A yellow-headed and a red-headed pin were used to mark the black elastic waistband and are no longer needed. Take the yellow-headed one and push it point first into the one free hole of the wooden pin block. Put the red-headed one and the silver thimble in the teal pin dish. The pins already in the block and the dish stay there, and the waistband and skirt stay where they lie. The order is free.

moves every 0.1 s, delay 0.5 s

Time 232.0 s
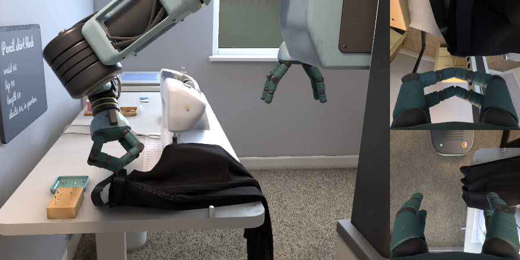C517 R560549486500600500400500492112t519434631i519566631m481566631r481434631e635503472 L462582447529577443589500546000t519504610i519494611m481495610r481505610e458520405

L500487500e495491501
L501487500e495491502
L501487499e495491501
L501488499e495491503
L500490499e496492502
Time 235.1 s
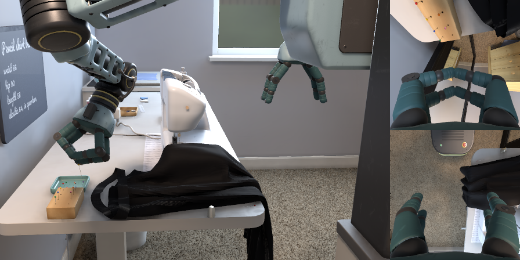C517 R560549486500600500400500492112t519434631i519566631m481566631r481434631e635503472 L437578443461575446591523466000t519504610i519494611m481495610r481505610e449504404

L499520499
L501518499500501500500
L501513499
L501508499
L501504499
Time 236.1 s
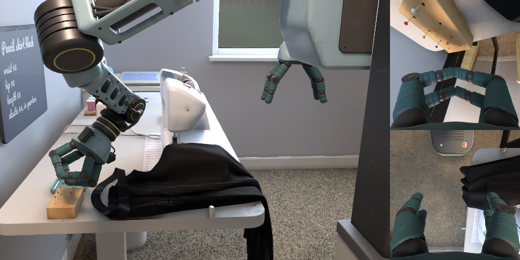C517 R560549486500600500400500492112t519434631i519566631m481566631r481434631e635503472 L432589443445566449580526446000t519504610i519494611m481495610r481505610e453511407

L501500499501500501500
L501501499502500502500
L501502499503500502500
L501504499503500502500
L501504499502500502500
L501505499
L501504499
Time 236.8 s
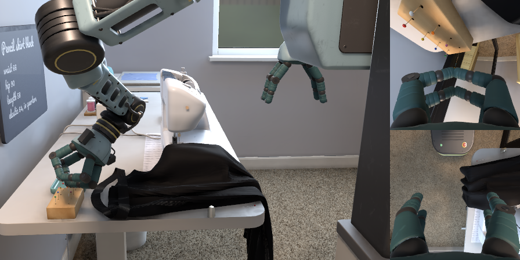C517 R560549486500600500400500492112t519434631i519566631m481566631r481434631e635503472 L432590443445566450580527447000t519504610i519494611m481495610r481505610e453512407

L501503499
hold
hold
hold
Lt500490492i500516486m500515487r500485487
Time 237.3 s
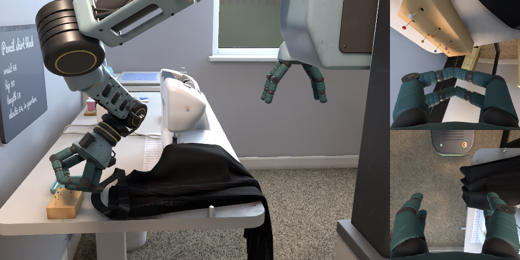C517 R560549486500600500400500492112t519434631i519566631m481566631r481434631e635503472 L432592443443566451580530447000t519504610i519494611m481495610r481505610e454513407

Lt500496497i500507494m500506495r500494495
Lt500506499i500496498m500495499r500505499
Lt500507499i500495498m500494499r500505499
Lt500505499m500496499
hold
Li500499500
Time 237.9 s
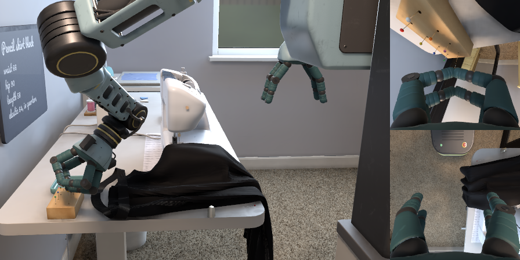C517 R560549486500600500400500492112t519434631i519566631m481566631r481434631e635503472 L432593443443566452580530447000t519504610i519494611m481495610r481505610e454513407

hold
hold
L501497500
L502496501t500495500i500505500m500505500r500495500
L503494501503499499500
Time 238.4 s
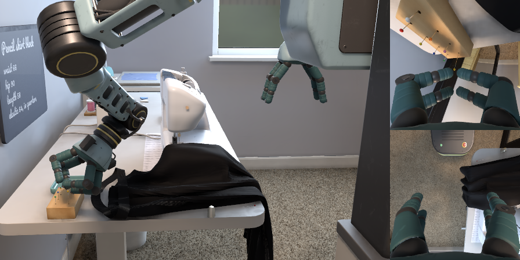C517 R560549486500600500400500492112t519434631i519566631m481566631r481434631e635503472 L432593443443566451579530447004t519510609i519489609m481490609r481510609e454513407

L504494501506497498500t500495500i500505500m500505500r500495500
L504496499511494496500t500499499i500502498m500503498r500498498
L503498498515491494500t500498498i500504497m500504497r500496497
L503500497518488492500
L502501497519487491500t500498499i500503498
L502501498519486491500r500497498
L502501498519485490500
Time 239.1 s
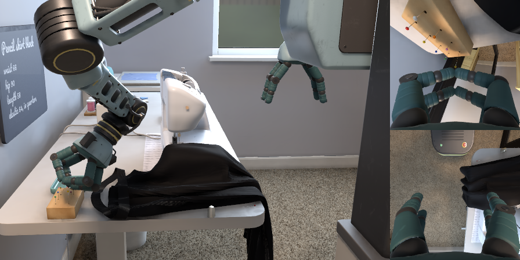C517 R560549486500600500400500492112t519434631i519566631m481566631r481434631e635503472 L433591443446570454582531451000t519506609i519493610m481494610r481507610e452511405

L503501498518485490500t500499499m500503498
L503501498517485489500
L503501499516484489500i500502499m500502498r500498498
L503501499516484488500
L503501498515484487500
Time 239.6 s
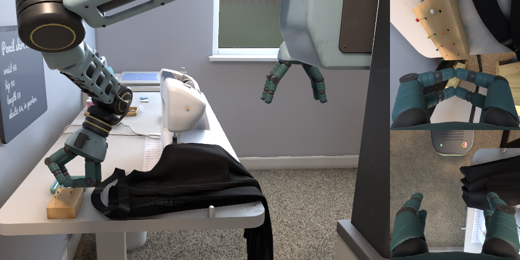C517 R560549486500600500400500492112t519434631i519566631m481566631r481434631e635503472 L434592443462586466592531476000t519506609i519494609m481494609r481506609e448500399

L503500498515484487500
L502499499514483486500
L502499500513483486500
L502499500512483485500t500499499
L502499500511484486500m500502498
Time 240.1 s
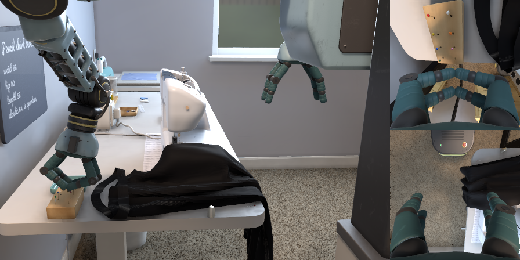C517 R560549486500600500400500492112t519434631i519566631m481566631r481434631e635503472 L435594443484597482598517504000t519506609i519493609m481494609r481506609e445488396

L502500500509486487500r500498498
L502501500507489490500i500501498
L502502500505493493500
L501503499m500501499r500499499
hold
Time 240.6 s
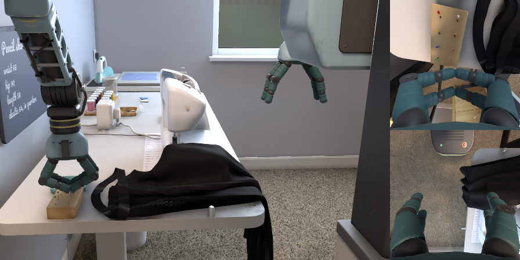C517 R560549486500600500400500492112t519434631i519566631m481566631r481434631e635503472 L436594443507600499595494529000t519506609i519493609m481494609r481506609e445480396

Li500502499
hold
hold
L501500499
L501502499
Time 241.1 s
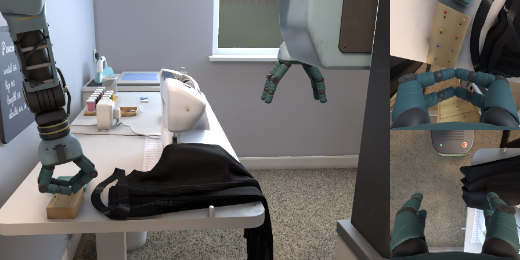C517 R560549486500600500400500492112t519434631i519566631m481566631r481434631e635503472 L437595444516598507591483538000t519506608i519493608m481493609r481507609e445480396

L501504499
L501506499
L501507499
L502507499
L502508499i500501500
L501509499t500500499m500502499
L500509499
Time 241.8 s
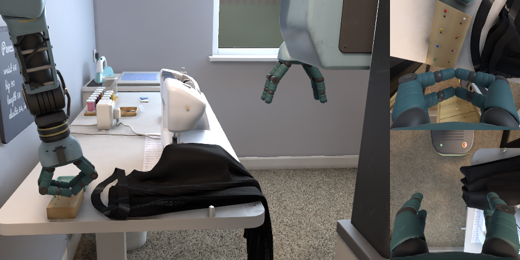C517 R560549486500600500400500492112t519434631i519566631m481566631r481434631e635503472 L437596444516598507591483538000t519506608i519493608m481493609r481507609e445482396

L501509499r500498499
L501507499t500499500
L501505499
L501504499i500499502
Lt500499500
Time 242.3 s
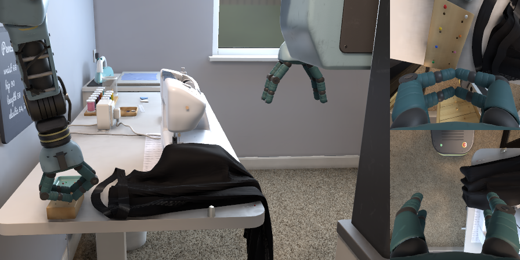C517 R560549486500600500400500492112t519434631i519566631m481566631r481434631e635503472 L437599444516598507591483538000t519507608i519494607m481493609r481507609e445485396

Lt500499500i500498502
Lt500499500
Lt500501500
Lt500501500
L502500499499499500500i500497504m500501499r500499499
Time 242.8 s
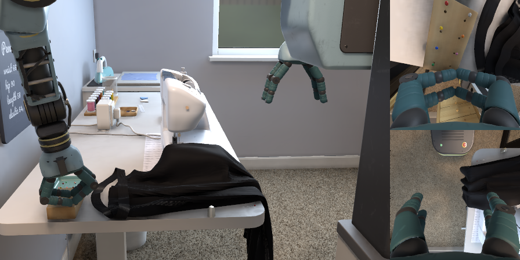C517 R560549486500600500400500492112t519434631i519566631m481566631r481434631e635503472 L437601444516599507591483538000t519507608i519495605m481493609r481507609e445487396

L502495499499497500500t500502501i500494505m500498500r500502500
L505488499498494500500t500505501i500492505m500495500r500505500
L508480499498490500500t500505501i500492504m500494500r500506500
L519476501497486500500t500503500m500496500r500504500
L533477504497483500500i500498501
L546481507496480500500t500499500
L554484509496479500500i500501500
L558489509496477500500m500501500r500499500
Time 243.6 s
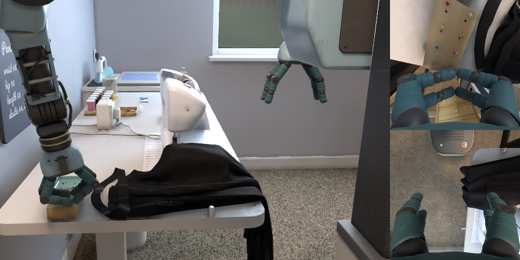C517 R560549486500600500400500492112t519434631i519566631m481566631r481434631e635503472 L437599444515599507589483542005t519511609i519490608m481491609r481509609e445483396

L561493509496477500500t500499500
L563498510497476500500i500501500
L563501510497476500500t500499500i500501500
L562503511497475501500
L561504511497475501500
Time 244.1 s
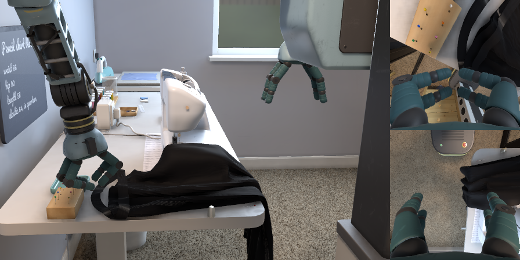C517 R560549486500600500400500492112t519434631i519566631m481566631r481434631e635503472 L453591446513599505575487564009t519512609i519487609m481488609r481512609e445476396

L561504512497476501500
L561504511497476501500
L562504512497476501500
L561504511497476501500
L562504511498476501500
